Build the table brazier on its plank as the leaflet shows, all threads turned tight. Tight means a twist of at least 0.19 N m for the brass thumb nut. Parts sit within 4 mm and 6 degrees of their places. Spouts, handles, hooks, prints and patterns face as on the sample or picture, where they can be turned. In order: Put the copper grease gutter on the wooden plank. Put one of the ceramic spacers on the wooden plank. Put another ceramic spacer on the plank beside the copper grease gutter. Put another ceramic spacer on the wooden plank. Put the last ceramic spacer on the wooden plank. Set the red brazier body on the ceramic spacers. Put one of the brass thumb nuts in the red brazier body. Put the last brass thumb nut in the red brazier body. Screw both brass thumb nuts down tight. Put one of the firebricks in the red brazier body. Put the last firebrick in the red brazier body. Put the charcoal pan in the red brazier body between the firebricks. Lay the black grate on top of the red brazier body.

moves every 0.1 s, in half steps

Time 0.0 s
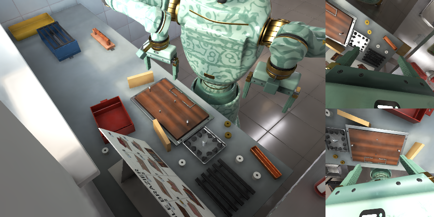C552 R492653412500600501414500551110e446600468 L571641360500600500586500449110e638605378

L502498501
R500494503 L500494503
R502480504e503486505 L502482504e501478508
R502464504499500502500e507470508 L502466504499500502500e503458515
R502452504e511458512 L503452505e502444517
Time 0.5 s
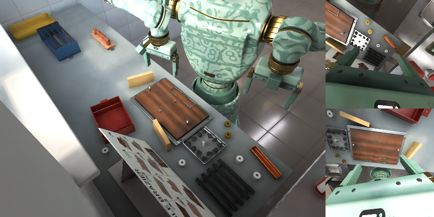C552 R492648412500600500414500551110e447597469 L571635360499600500586501449110e639601380

R502446504e513452513 L502444504e496440518
R502450501e513454510 L500448500e496446515
R500454500e513456510 L500452500e497448513
R500456500e511456509 L502458501e498450512
R500456503e511456509 L502456501e497452510
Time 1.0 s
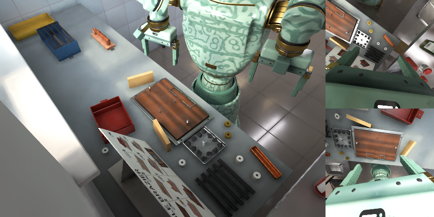C552 R492635413500600501414500551110e450585471 L571622360499600500586501449110e638586384

R500454500e513454510 L500454500e496450512
R500460500e511458509 L500460500e496454512
R500464500e509464507 L500464500e495458509
R498468499e508466506 L500466500e495462506
R498468499e506466505 L498468499500500500500e495462506
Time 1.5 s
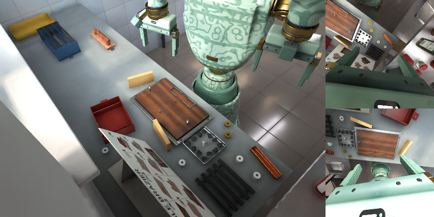C552 R492625412500600501414500551110e453574473 L571612360499600500586501449110e637574387

R500478500e505470504 L498478499e496466505
R500490500
R500500500501500498500 L500500500
hold
L500496500500500500500
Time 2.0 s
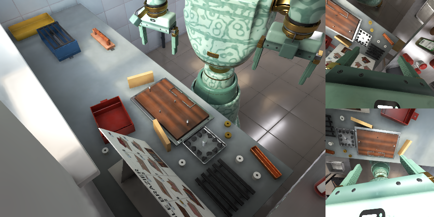C552 R492623412501600501414500551110e454570473 L570610359499600500586500449110e637570387

hold
hold
R503498500
R507500498498502496500
R517502498497504490500e496504502
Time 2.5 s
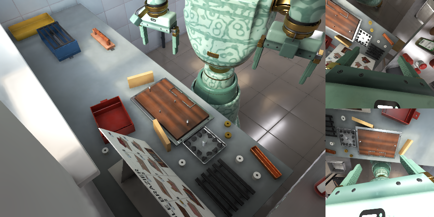C552 R493623412503600500415502552110e454571473 L571610359500600500586500449110e636569387

R525502497497506485500e496504502
R533502493496506479500e493508502
R542502492496510473500e493508502
R551500490496514466500e492512501
R558494488497518462500e489514504
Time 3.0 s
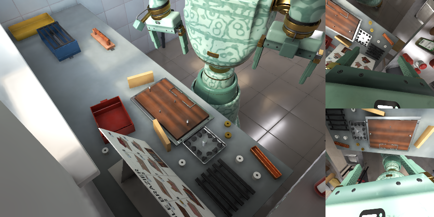C552 R504624409526596496423523560110e452572474 L571610359499600500586500449110e636569387

R566486484498522455500e490514503
R571478482500526449500e488520503
R573466476502532443500e483526505
R570452469504538437500e485526503
R564440464509544431500e485522506
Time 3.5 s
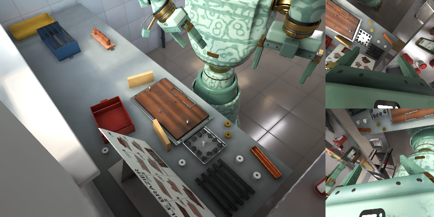C552 R523615403567573484464551578110e449577474 L571610359500600500586500449110e637569387

R555428457516550426500e485524506
R538418449521554422500e483532505
R516412438527558417500e483532509
R490414429533562414500e481532508
R464422423541564410500e483532509
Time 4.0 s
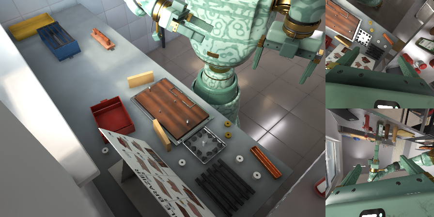C552 R527593386585521453542526587110e446584476 L571610359499600500586500449110e636569387

R437434419546566409500e483532512
R411456416551568407500e484534510
R390484420555568405500
R372516429562568406500
R365548444562568409500
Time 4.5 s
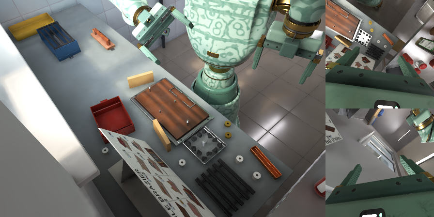C552 R500589366548499412567436537110e442592478 L571610359499600500586500449110e637569387

R366578463565568411500e486536514
R374606485567566415500e488536511
R384628510569566419500e489532514
R401638534568566427500e489526517
R417642557568564434500e492526514
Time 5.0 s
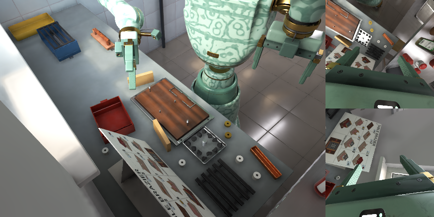C552 R470620367503540409502408460110e439600482 L571610360499600500586500449110e637569387

R432640576568562439500e492526514
R444630590568562444500e492524517
R452614600563560450500e493520515
R456596603559560458500e494518518
R458580604554558464500e494520518
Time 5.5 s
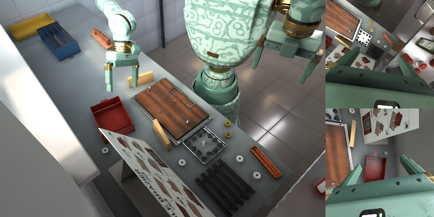C552 R456651391492585448437456437110e436607487 L571610360499600500586500449110e637569387

R459560600549556470500e494516518
R460546596546554475500e494514518
R463534585539550480500e495512516
R465524577532544485500e496514515
R469518568530540488500e496510515
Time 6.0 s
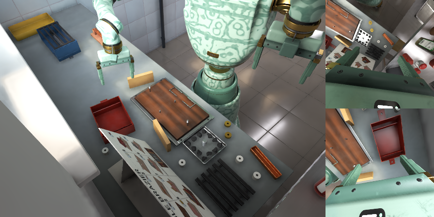C552 R447661414496599485408490463110e435611493 L571610360499600500586500449110e637569387

R473514560526534490500e496504515
R477508548521528493500e497506513
R482504539515522497500e498506509
R486504530512516497500e499504504
R491502518508510499500e499502504
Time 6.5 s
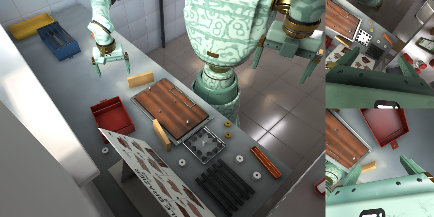C552 R441663424500600501402500483110e434612496 L571610360499600500586500449110e637569387

R497500508
R500500503500502500500
hold
hold
R500498500
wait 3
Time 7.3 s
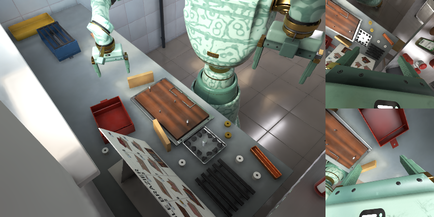C552 R441663425500600501401500484110e434613496 L571610360500600500586500449110e636569387

hold
R502498501 L505520497500492500500
L512542492500484500460
R500498500 L520568485500476500460
R500498500 L522586482500470500460
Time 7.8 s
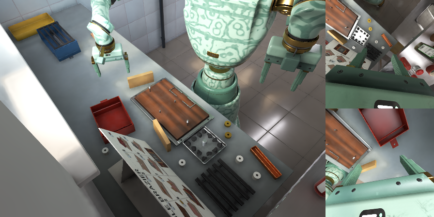C552 R441663425500600501401500484110e434612496 L573621357500600500592500461070e639573386

L523600480500466500473
L522602479500466500500
L522604479500464500500
L522604479500464500500
L521604481500464500500
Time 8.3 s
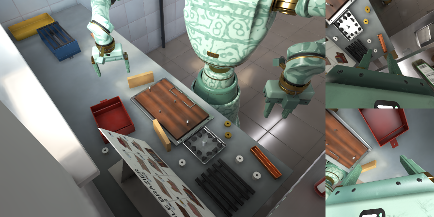C552 R441663425500600501401500484110e434612496 L579649351500600501600500493043e644586383

L519602479500466500500
L519604479500466500500
L517602478497464500500
L516602480497464500500
L516602480500466500500
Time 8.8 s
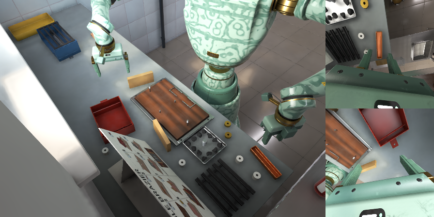C552 R441663425500600501401500484110e434612496 L584678345500600501597499526043e643598380

L515600481500468500500e480536489
L512590482497470500500
L508566486497478500500
L505540491499486502500
L501518496499492502500
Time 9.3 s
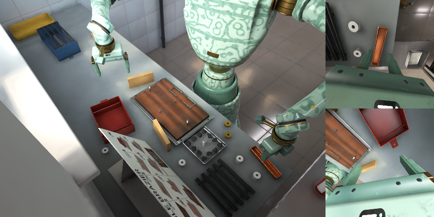C552 R441663425500600501401500484110e434612496 L586696341500600501589500545043e638606378

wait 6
L502498501
hold
hold
hold
L498512499
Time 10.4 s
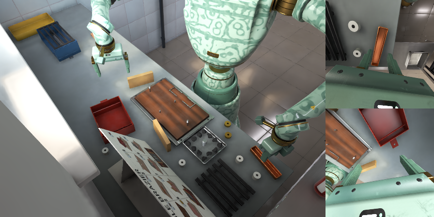C552 R441663425500600501401500484110e434612496 L586696341500600500589500546043e638606378

L497528498
L495536496
L497536498
L500530500
L502524501
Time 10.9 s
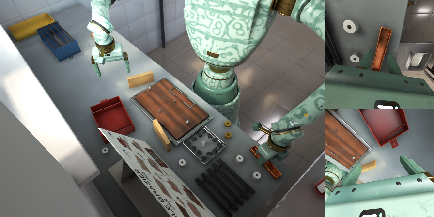C552 R441663425500600501401500484110e434612496 L585705340500600500589500546043e635611377

L502514501
hold
hold
L499498502500500500460
L500498500500500500460
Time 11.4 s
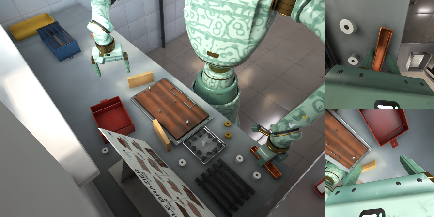C552 R441663425500600501401500484110e434612496 L585707341500600500589500546027e634612377

L500498500500500500473
hold
L502496501
L502478501
L499462504500502500500
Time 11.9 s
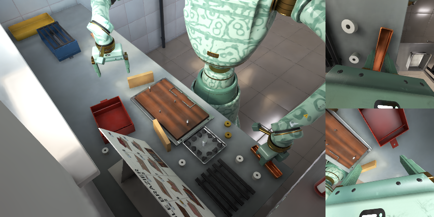C552 R441663425500600501401500484110e434612496 L585704341500600500589500546027e635611377

L490462515500512500500
L484476530500524500500
L478484541500532500500e498482499
L475488544500536500500e498486499
L474488546500536500500
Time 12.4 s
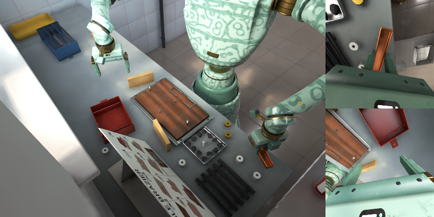C552 R441663425500600501401500484110e434612496 L580699350500600500598500521027e636607378

L474490546500536500500
L472488544500538500500
L471490546502538501500
L471490546502536501500
L472490544501536498500
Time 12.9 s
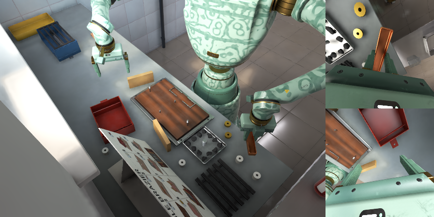C552 R441663425500600501401500484110e434612496 L573696362500600500599500487027e635606377

L471490543501538498500
L469492542500538500500
L469492542500536500500
L469492542500536500500
L468492541502536501500
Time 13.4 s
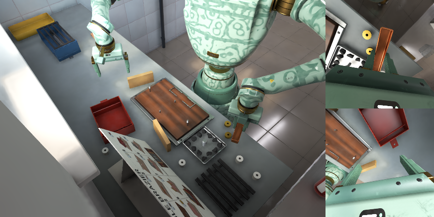C552 R441663425500600501401500484110e434612496 L564694373500600500589500454027e629605376

L468492541502538501500
L468492541500538500500
L468492541500536500500
L466494539500536500500
L466494537500538500500
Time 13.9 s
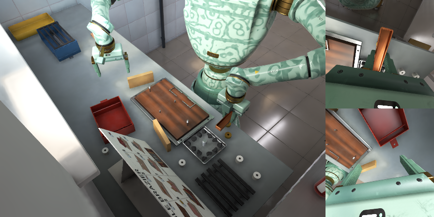C552 R441663425500600501401500484110e434612496 L556693384501600500567500426027e621606374

L466494537502538501500
L466494537502536501500e460496499
L466494537500536500500
L464494535500538500500
L464496535500538500500
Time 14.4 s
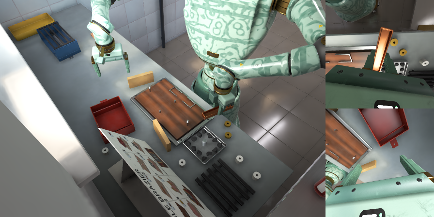C552 R441663425500600501401500484110e434612496 L546691393501600500537500407027e610605374

L464496535499536502500
L464498535499536502500
L463498534502538501500
L463496534502538501500
L464496533500536500500
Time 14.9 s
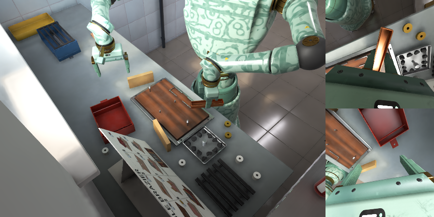C552 R441663425500600501401500484110e434612496 L536691403500600500503500400027e598607375

L464498533500536500500
L462498531500536500500
L462498531500538500500
L462500531499538502500
L462500531499536502500
